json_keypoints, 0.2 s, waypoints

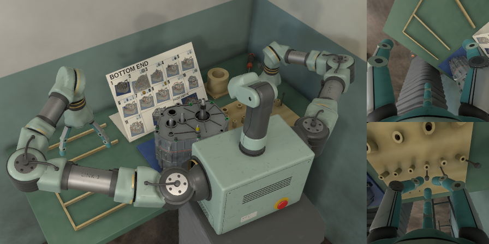R 515 -427 104, 0 -1 -100, -58 -82 0, 20, tips 0 -18 147, 16 9 146, -16 9 146. L 409 368 312, 0 0 -100, 98 -19 0, 142, tips 0 82 146, 71 -41 147, -71 -41 147. Base. Camera -555 472 1295, 64 -30 -70, -42 -91 0
{"right": {"points": [515.2, -426.7, 223.9, 526.9, -410.9, 103.8, 503.6, -443.9, 104.0], "thumb": [0.0, -18.1, 146.7], "index": [15.6, 9.0, 146.3], "middle": [-16.2, 9.1, 146.4]}, "left": {"points": [408.5, 368.5, 432.3, 488.4, 352.5, 312.6, 329.3, 383.6, 312.0], "thumb": [0.0, 81.7, 146.4], "index": [70.6, -40.9, 146.8], "middle": [-71.4, -41.3, 146.8]}, "base": [0.0, 0.0, 0.000]}

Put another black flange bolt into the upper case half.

{"right": {"points": [515.1, -426.8, 219.4, 526.9, -411.2, 99.4, 503.9, -443.8, 99.5], "thumb": [0.0, -18.0, 146.7], "index": [15.9, 9.0, 146.3], "middle": [-15.6, 9.1, 146.6]}, "left": {"points": [408.3, 368.7, 432.3, 488.3, 352.6, 312.7, 329.2, 383.7, 312.0], "thumb": [0.0, 81.7, 146.8], "index": [70.5, -40.8, 146.8], "middle": [-71.1, -40.8, 146.7]}, "base": [0.1, -0.1, 0.000]}
